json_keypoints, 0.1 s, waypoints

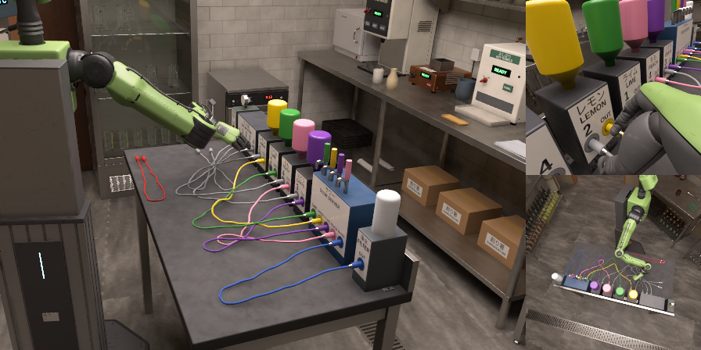R 345 -623 118, 36 -58 -73, -80 -59 8, 18, tips 15 24 124, 15 70 125, 7 44 74, -10 40 66. Base. Camera -1456 -455 845, 90 -12 -42, -12 -99 4
{"arm": {"points": [302.4, -552.9, 205.9, 360.3, -611.3, 116.5, 329.9, -633.9, 119.6], "thumb": [15.2, 23.9, 124.2], "index": [15.2, 70.1, 125.3], "middle": [6.5, 43.6, 73.7], "ring": [-9.8, 40.2, 66.1]}, "base": [0.0, 0.0, 0.000]}

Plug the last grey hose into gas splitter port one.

{"arm": {"points": [300.9, -543.3, 212.5, 367.6, -594.3, 124.7, 341.2, -621.1, 128.4], "thumb": [15.2, 23.8, 124.2], "index": [15.2, 69.9, 125.3], "middle": [6.5, 43.7, 73.9]}, "base": [0.2, 0.0, 0.000]}
